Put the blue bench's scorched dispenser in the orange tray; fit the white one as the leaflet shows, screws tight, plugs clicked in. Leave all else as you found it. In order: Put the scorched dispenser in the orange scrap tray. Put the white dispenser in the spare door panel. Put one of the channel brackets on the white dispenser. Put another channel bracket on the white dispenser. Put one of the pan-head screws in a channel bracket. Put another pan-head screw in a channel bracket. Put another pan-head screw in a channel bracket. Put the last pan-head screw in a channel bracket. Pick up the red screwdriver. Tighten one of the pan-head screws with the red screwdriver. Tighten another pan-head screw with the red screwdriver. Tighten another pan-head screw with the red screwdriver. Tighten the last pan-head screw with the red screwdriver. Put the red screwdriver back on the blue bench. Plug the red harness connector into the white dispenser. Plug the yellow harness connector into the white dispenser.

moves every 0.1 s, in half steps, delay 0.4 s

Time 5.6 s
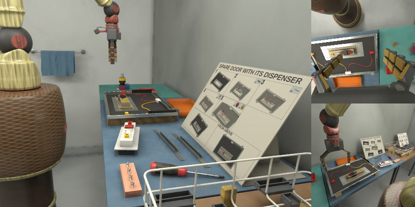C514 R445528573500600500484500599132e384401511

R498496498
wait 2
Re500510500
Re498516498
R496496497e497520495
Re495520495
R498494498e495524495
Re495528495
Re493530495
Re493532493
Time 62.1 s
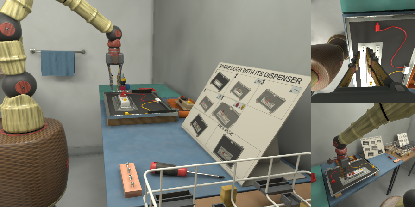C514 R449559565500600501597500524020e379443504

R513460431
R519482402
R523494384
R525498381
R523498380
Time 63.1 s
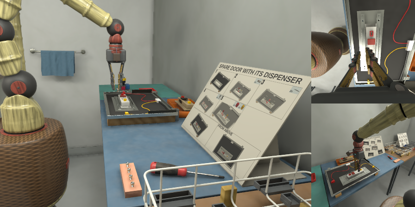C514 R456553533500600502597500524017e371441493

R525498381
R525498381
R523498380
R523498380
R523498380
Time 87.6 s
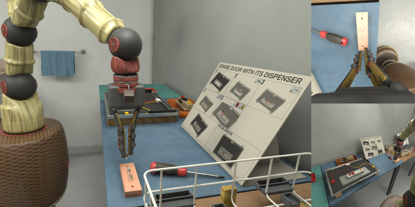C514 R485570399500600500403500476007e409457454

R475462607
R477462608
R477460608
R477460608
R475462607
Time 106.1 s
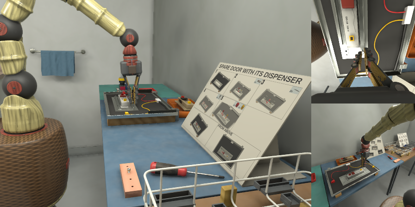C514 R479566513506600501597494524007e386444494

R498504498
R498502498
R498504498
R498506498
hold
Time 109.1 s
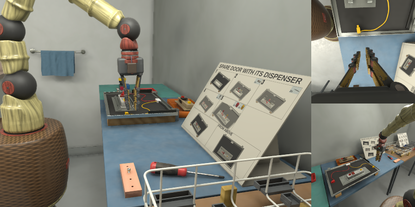C514 R482558464504600502597496524018e387444484

R506500385
R506500385498500502500
R506500385
R508498385
R506500385498500502500
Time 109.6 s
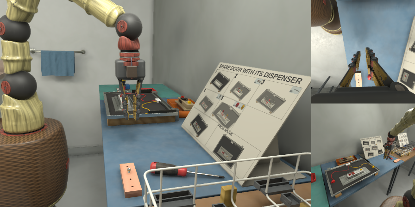C514 R484558434502600501597498524018e395446474

R506506387
R505520391
R506538397
R504552417498500502500
R501558443
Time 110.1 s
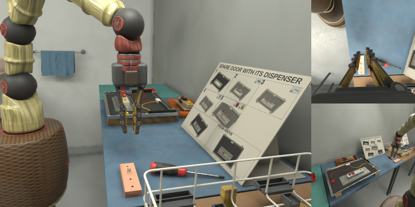C514 R487559404501600501597499524018e404452460

R499552471
R498540491
R498528502
R500520502
R500512502
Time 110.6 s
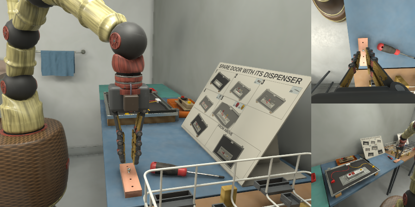C514 R488571383499600501597500524018e413462446

hold
R498498502
hold
hold
hold
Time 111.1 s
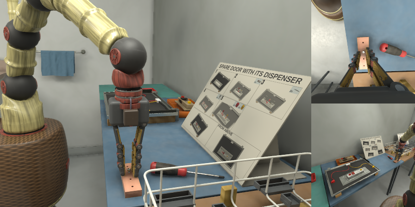C514 R488577382500600501597500524018e415465444

hold
R497494504
hold
hold
R497496504
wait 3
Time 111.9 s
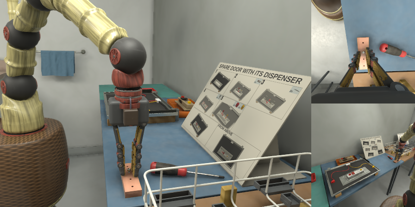C514 R488577382500600500597500524018e415465444

R500496502
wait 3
R498496502498500500482
hold
R497496504500500500500
hold
hold
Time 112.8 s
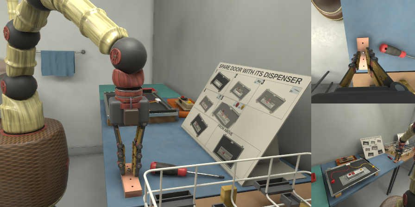C514 R488577383500600500597500524018e415465444

hold
hold
hold
hold
hold
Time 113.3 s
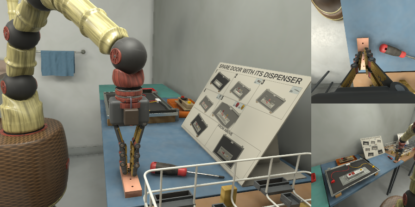C514 R488577383500600500597500524008e415465444

hold
hold
hold
hold
R497480504
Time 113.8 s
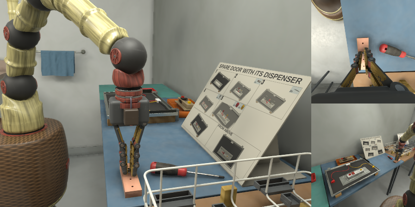C514 R488577383500600500597500524007e415465444

R496462511
R490454543
R482460580
R478464604
R477464608
R477468608
R477470606
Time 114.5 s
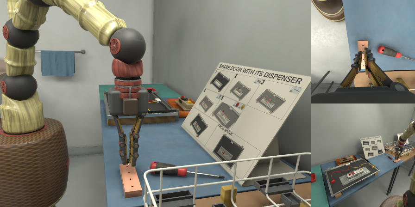C514 R487571388500600500597500524007e413462447

R477470606
R477470608
R477472610
R477478610
R477486610
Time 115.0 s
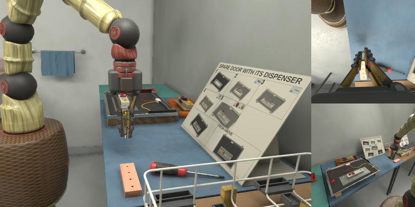C514 R482564415500600499597500524007e402451464

R477492610
R477496610
R476496612
R476498612
R476498612
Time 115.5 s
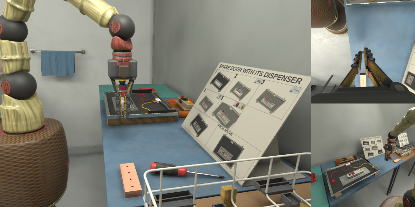C514 R476559443500600499597500524007e390445477

R477498610
R479496610
R479498610
R477498610
R477498610
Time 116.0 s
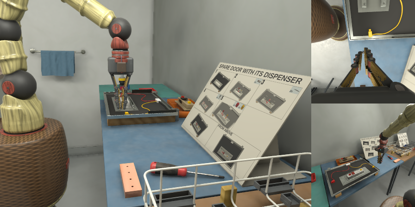C514 R471559471500600499597500524007e380442486

R477500606
R484512584
R489524557
R495520527
hold
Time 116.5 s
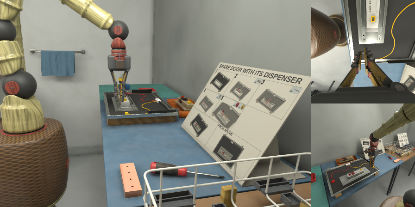C514 R465559499500600499597500524007e373441490

hold
hold
hold
hold
R500498498
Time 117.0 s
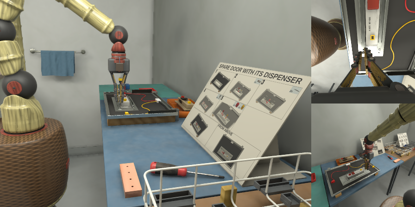C514 R463563509500600500597501524007e374442491

R501498496
hold
hold
hold
hold
hold
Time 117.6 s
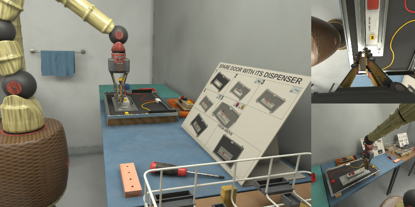C514 R463563509500600500597500524007e374442491

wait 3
R498506498
R498514498
R498518498
R498514500
R496510499
R496506497
R498504498
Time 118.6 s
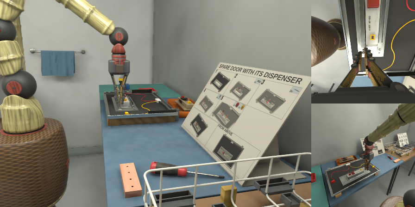C514 R463565509499600500597501524007e375442492

R498504498
R498504498
R498504498
R498504498
R498506498
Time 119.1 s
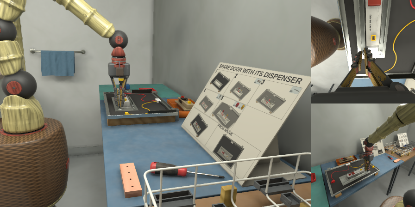C514 R463568509500600500597500524007e377443492

R498506498
hold
hold
hold
hold
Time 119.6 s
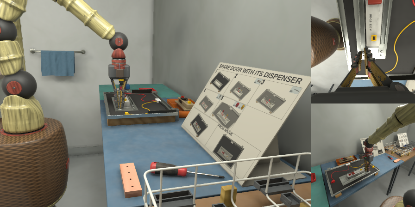C514 R463569509500600500597500524007e378443492

R496496497500500500540
R496496497500500500540
R496496497500500500540
R496496497500500498540
R498496498500500498540
R500498498500500500537
R500498498
hold
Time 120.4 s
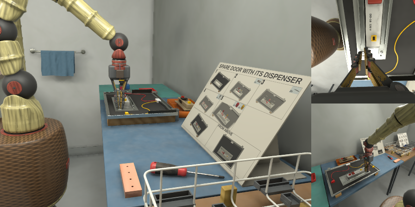C514 R463570509499600500597501524008e378443492

hold
hold
R498494498
R499480496
R502462488500498500500
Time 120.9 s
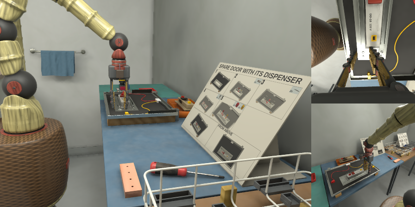C514 R463570509500600500597501524047e378443492

R514450458496488497500
R527450426493478497500
R537462403491474494500
R541476396489472494500
R539488394489470492500
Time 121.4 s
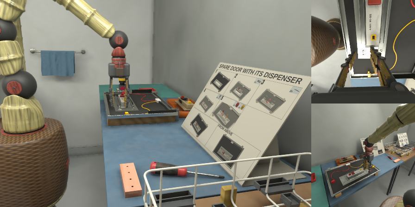C514 R463567509500600500597500524050e376442492

R539494394490470490500
R539498392490470490500
R539498394488470489500
R541498394488470489500
R541496394490472490500
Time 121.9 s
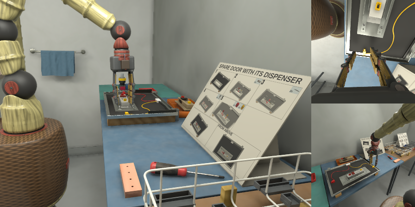C514 R472559486505600494589498545050e376442489

R539498394490472490500
R539498394490470488500
R539498394488470488500
R539496394488470489500
R541498396490470490500
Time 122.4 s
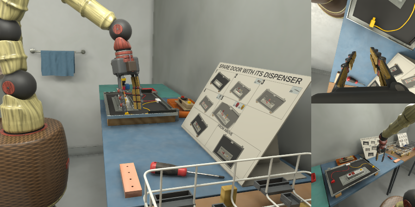C514 R483559460516598489574496567050e381443485

R541498394490470490500
R539498394490472490500
R539496395488472488500
R538500397490472488500
R538508399490472488500
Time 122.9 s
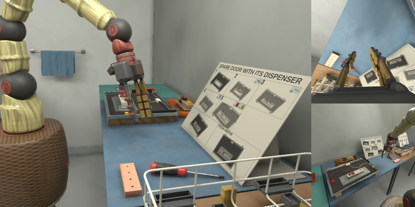C514 R493558433527595488554495584050e389445477

R537528403492472490500
R533544413492474490500
R526548432496480491500
R518538450498486491500
R507522475497492493500
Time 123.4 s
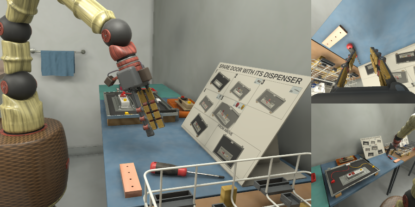C514 R504559406539592489531498595050e398450465

hold
hold
hold
hold
hold
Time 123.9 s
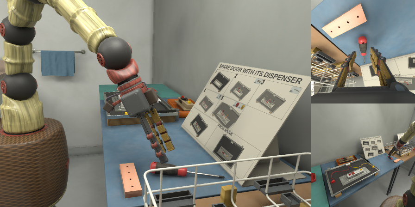C514 R510570390546589494514499599050e406459453

hold
R497496504
hold
hold
hold
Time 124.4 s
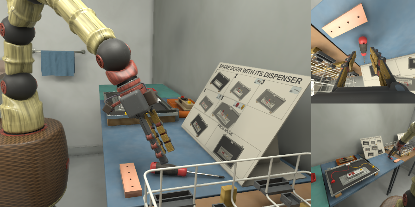C514 R510570390547588493515500599050e406459453

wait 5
R498522502500498500500
R497548504500496500500
R495556503
R498536502
R496514501
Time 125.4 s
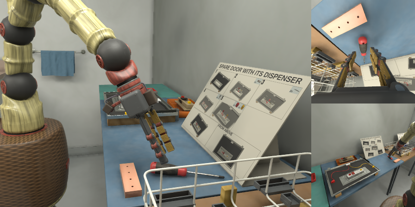C514 R510570390547588493514500599050e406459453

hold
hold
hold
R498500502500500500460
R498500502500500500460
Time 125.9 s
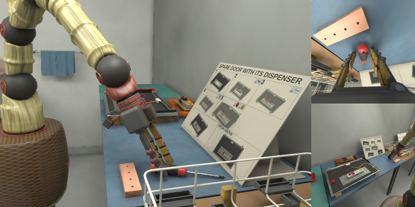C514 R510580390547588494513500599050e409462450

R498500502500500502460
hold
R497500504498500500500
hold
R498500500498500500460
R498500500498500502463
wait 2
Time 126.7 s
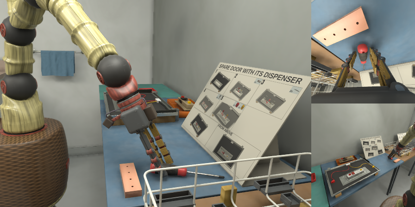C514 R510580391546588495513499599044e409462450

R498500500500500500500
hold
R498490500
R498474500
R488452498498496508500
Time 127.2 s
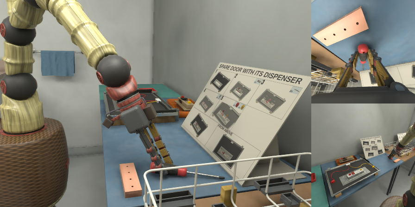C514 R510580391546588494513500599032e409462450

R465432491498492522500
R438424482499486538500
R419426474498484553500
R410430468496482560500
R407432466494480562500
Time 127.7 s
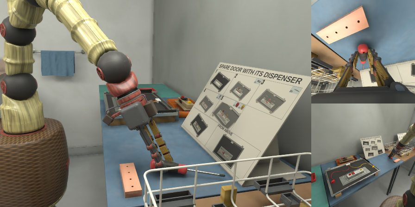C514 R509576390545589495512500599031e408461451

R406430468494480562500
R404428469496480562500
R404428469496480562500
R405430467496480562500
R424454473496484552500
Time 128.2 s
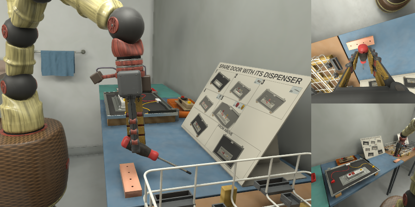C514 R490559384503600496496504600031e410458450

R454498485498492532500
R478524496499496514500
hold
R495500503
hold
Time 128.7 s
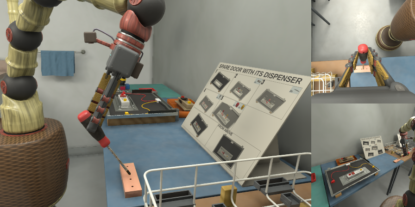C514 R468543376456589489478501597031e417462446

hold
hold
hold
hold
hold
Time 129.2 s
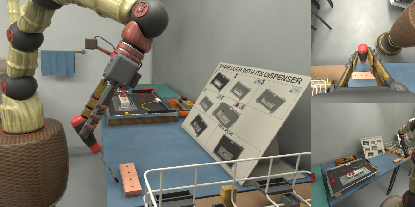C514 R465547375450586488476500597031e418464445

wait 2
R503494505
R511490508
R517490509498500498500
R517490509502500492500
R517488507503500484500
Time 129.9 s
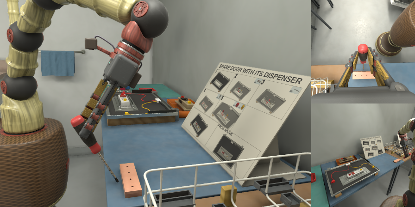C514 R465547375450586488476500597031e418464445

R523486507507500475500
R525484509508500471500
R525484509508500471500
R523484509507500473500
R523486509507500473500
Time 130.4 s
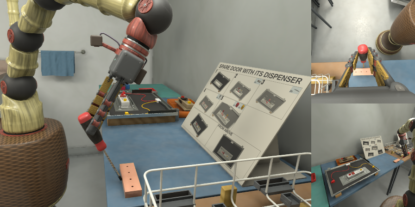C514 R469545376454588488476501597032e419464446

R521486508507500473500
R521486506505500473500
R523488507505500473500
R523490507505500474500
R521494506505500474500
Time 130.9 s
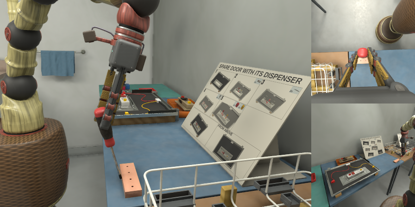C514 R476543378473596494476500597031e414460447

R519494506505500476500
R513494505504500480500
R511494504503500484500
hold
R504492503
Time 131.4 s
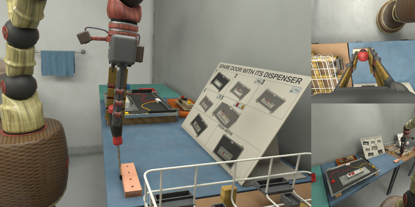C514 R481542379492600498476500597030e409457448

R500484500
R498474498
R494466497
R496466499
R511478506
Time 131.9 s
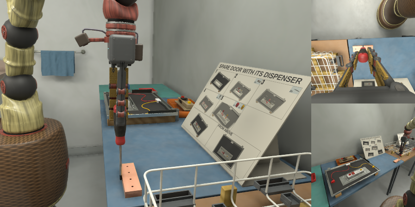C514 R483541380497600500476499597030e408456448

R527492509
R523506509
R507512503
R496510501
R493506503
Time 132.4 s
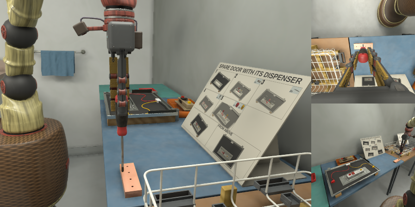C514 R485535380500600500476500597030e406455449

R497502504
hold
hold
hold
hold
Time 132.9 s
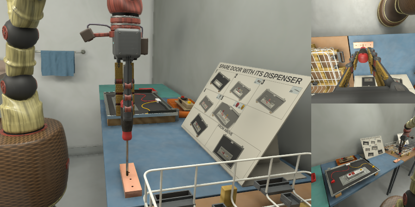C514 R487539380500600500476500597030e408456448

R497480507500498498500
R494460519500492498500
R492440551500478500500
R488436583500462500500
R486440605500452500500
R484450611500450500500
